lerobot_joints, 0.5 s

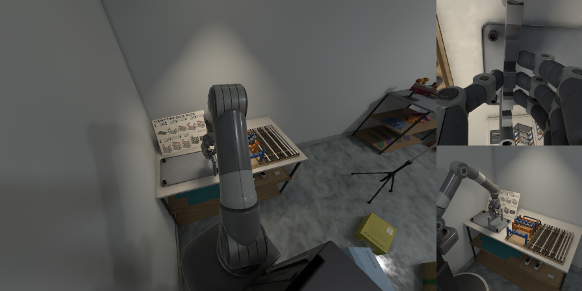R joints 23 39 2 97 -10 52 -112, 596 -200 185, 1 6 -100, 28 96 7, 11, tips 0 -17 175, 30 17 178, 0 17 178, -30 16 178. Torso joints 775. Base. Head -32 45. Camera 8 113 926, 60 -38 -71, -53 -84 0
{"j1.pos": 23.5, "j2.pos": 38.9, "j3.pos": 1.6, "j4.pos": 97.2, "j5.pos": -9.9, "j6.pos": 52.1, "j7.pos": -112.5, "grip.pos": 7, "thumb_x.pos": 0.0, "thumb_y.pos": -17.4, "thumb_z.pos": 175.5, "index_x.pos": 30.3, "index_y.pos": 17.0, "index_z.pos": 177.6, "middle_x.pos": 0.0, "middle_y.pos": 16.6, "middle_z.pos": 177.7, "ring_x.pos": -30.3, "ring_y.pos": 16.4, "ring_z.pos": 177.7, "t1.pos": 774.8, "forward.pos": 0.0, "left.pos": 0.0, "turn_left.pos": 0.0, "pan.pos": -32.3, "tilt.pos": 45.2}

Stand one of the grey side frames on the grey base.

{"j1.pos": 25.5, "j2.pos": 48.5, "j3.pos": 1.7, "j4.pos": 81.2, "j5.pos": -12.2, "j6.pos": 59.2, "j7.pos": -116.4, "grip.pos": 0, "thumb_x.pos": 0.0, "thumb_y.pos": -3.9, "thumb_z.pos": 170.6, "index_x.pos": 30.3, "index_y.pos": 11.1, "index_z.pos": 175.4, "middle_x.pos": 0.0, "middle_y.pos": 9.1, "middle_z.pos": 174.8, "ring_x.pos": -30.3, "ring_y.pos": 9.1, "ring_z.pos": 174.9, "t1.pos": 774.9, "forward.pos": 0.0, "left.pos": 0.0, "turn_left.pos": 0.0, "pan.pos": -32.4, "tilt.pos": 45.2}
